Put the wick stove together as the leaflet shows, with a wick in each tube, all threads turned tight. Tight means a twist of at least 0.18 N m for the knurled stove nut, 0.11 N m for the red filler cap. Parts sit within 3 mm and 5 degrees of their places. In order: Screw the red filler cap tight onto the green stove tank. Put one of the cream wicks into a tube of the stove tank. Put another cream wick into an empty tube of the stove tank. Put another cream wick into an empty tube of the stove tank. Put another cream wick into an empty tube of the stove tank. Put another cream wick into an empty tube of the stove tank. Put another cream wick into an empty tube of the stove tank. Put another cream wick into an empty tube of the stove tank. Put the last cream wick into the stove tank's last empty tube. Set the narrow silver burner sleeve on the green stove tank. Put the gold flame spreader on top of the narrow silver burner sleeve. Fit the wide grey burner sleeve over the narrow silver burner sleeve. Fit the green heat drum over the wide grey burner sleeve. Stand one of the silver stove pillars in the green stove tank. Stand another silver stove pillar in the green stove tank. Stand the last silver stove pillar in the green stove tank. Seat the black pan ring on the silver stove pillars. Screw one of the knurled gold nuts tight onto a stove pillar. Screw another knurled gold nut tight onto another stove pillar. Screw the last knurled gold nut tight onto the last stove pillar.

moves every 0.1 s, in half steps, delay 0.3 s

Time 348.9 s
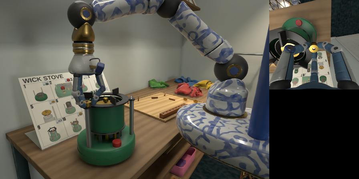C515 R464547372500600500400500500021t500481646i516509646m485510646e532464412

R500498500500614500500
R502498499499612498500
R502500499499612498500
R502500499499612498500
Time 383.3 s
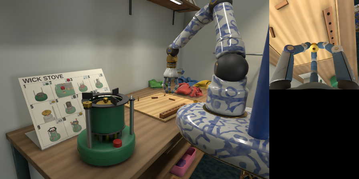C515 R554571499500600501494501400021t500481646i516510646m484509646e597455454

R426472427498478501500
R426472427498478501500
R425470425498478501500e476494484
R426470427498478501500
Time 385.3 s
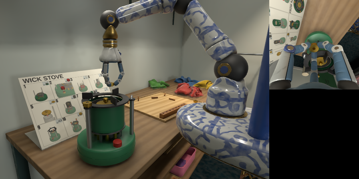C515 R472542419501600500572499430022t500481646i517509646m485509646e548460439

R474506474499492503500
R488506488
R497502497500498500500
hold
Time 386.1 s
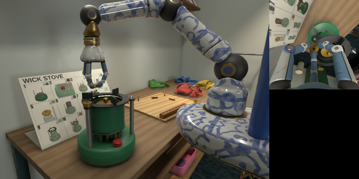C515 R461542409500600500579500439022t500481646i516510646m484509646e537466434

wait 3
R503502507
R505506513
R506506515i490492494m511495494
R505506513502500499500
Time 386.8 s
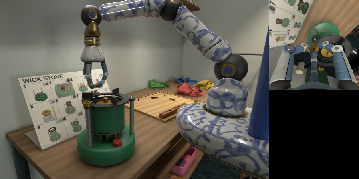C515 R461542409500600501579501439022t500481646i516510646m484509646e538466434

R503506507
R501506502
R500508500
R500510500
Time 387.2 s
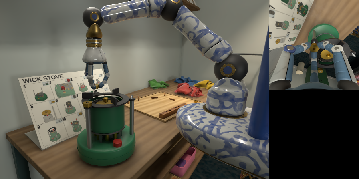C515 R462543412500600501579501439021t500481646i517509646m485509646e539465436

R501510502
R501508502
hold
R500502500
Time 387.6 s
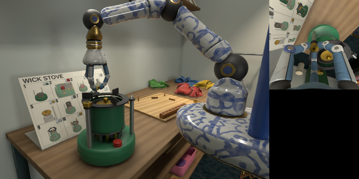C515 R462545412500600501579501439021t500481646i517509646m485509646e538466436

Ri489494495m510493495
hold
R501498502500508500500
R501498502498548501500e502496495
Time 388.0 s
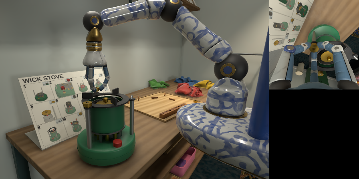C515 R462546412500600501579501439022t500481646i517509646m484509646e538466436

R501498502498590501500
R501498502499610498500
R502500499499614498500
R503498501497616499500
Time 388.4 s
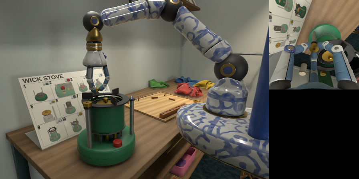C515 R462546412500600501562501421022t500481646i516509646m484509646e539465434

R503498501498614501500
R501500502499614498500
R503498501499614498500
R503498501499614498500
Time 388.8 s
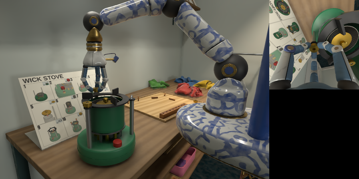C515 R462546412500600500481500402022t500481646i516510646m483509646e539461428

R503500501500614500500e500492480
R500500500500614500500
R500500500499614498500
R502500499499614498500
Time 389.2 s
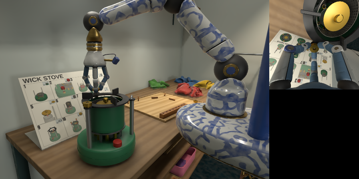C515 R462546412500600500413500451022t500482646i516510646m484510646e540459423

R503500501499614498500
R501500502498614501500
R500500500500614500500
R502500499499614498500
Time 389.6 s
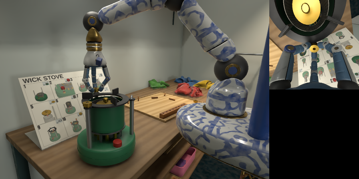C515 R463546412500600500406500534022t500482646i517510646m484510646e540458417

R500500500499614498500
R500500500500616500500
R500500500500616500500
R500500500500614500500
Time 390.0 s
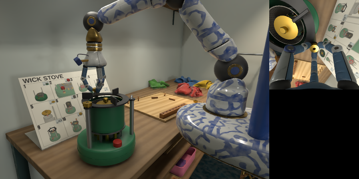C515 R463546412501600500465500594022t500481646i517509646m484509646e539457412

R500500500499614498500
R500500500499614498500
R500500500500606500500
R501500502500566500500
